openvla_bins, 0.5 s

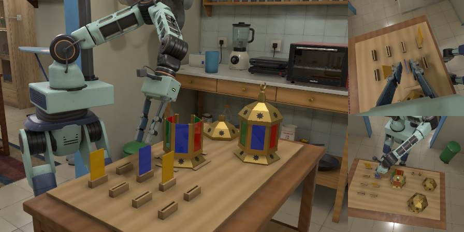R -85 59 996, -30 94 -12, -80 -18 57, 28. Camera 480, 2 -96 -28

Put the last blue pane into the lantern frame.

129 149 134 128 127 126 52
